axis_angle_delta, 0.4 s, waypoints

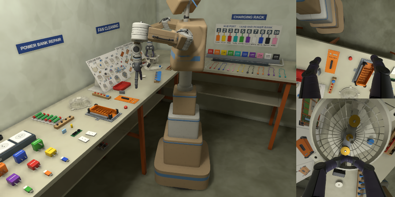R 392 -570 968, 0 0 -100, -100 -3 0, 0, tips 0 -7 141, 0 4 141. L 315 277 1049, 1 0 -100, 0 100 0, 126, tips 0 75 146, 0 -74 147. Base. Camera -12 1544 1587, 18 -87 -46, -98 -19 -4

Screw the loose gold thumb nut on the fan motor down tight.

right position: -0.1 -0.2 0.0; rotation: -0.33 0.02 -0.94 0.1; gripper: 2.7; thumb: 0.0 -1.6 0.4; index: 0.0 1.8 0.5
left position: 0.0 -0.1 0.0
base: 0.0 0.0 0.0
